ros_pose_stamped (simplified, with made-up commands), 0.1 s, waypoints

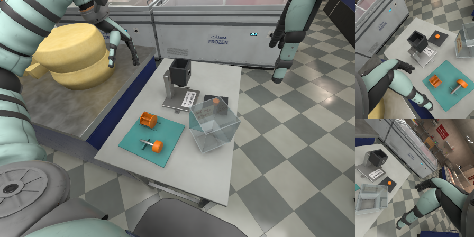R 404 -25 384, 0 0 -100, 100 0 0, 81, tips 13 -10 103, 18 89 104, 3 90 105. L 451 339 287, -45 -12 -88, -89 9 44, 81, tips 13 10 103, 18 -89 104, 3 -90 105. Base. Head 23 43. Camera 167 33 503, 53 28 -80, 38 -92 -7
right_pose: {position: {x: 0.4044, y: -0.0254, z: 0.3838}, orientation: {x: -0.707, y: -0.707, z: 0.002, w: 0.000}}
right_gripper: {position: 0.0806}
right_thumb: {thumb_x: 0.0126, thumb_y: -0.0103, thumb_z: 0.1033}
right_index: {index_x: 0.0178, index_y: 0.0890, index_z: 0.1043}
right_middle: {middle_x: 0.0034, middle_y: 0.0896, middle_z: 0.1053}
left_pose: {position: {x: 0.4514, y: 0.3395, z: 0.2866}, orientation: {x: 0.666, y: -0.706, z: -0.114, w: 0.213}}
left_gripper: {position: 0.0806}
left_thumb: {thumb_x: 0.0127, thumb_y: 0.0103, thumb_z: 0.1033}
left_index: {index_x: 0.0178, index_y: -0.0890, index_z: 0.1043}
left_middle: {middle_x: 0.0034, middle_y: -0.0895, middle_z: 0.1053}
base: {forward: 0.0000, left: 0.0000, turn_left: 0.000}
head: {pan: 0.393, tilt: 0.753}

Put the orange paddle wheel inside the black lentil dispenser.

right_pose: {position: {x: 0.4042, y: -0.0253, z: 0.3837}, orientation: {x: -0.707, y: -0.707, z: 0.001, w: 0.000}}
left_pose: {position: {x: 0.4617, y: 0.3177, z: 0.2908}, orientation: {x: 0.656, y: -0.704, z: -0.171, w: 0.212}}
